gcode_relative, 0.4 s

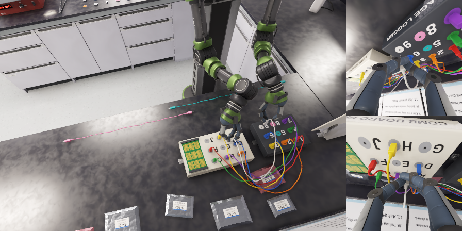R 682 -222 109, 53 -7 -84, -10 98 -14, 0, tips 0 -5 144, 12 0 143, -12 15 147. L 637 -12 108, 47 -27 -84, 67 73 15, 0, tips 0 7 145, 12 2 144, -12 -14 146. Base. Camera 972 -511 920, -51 7 -86, 24 97 -6

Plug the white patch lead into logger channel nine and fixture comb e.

T1 G91 G1 X0.0 Y-1.4 Z-4.3 A-0.6 B-0.4 C0.0 S0.0
T2 G91 G1 X-0.4 Y0.0 Z0.2
T2 M100 (thumb) 0.0 -1.6 -1.1
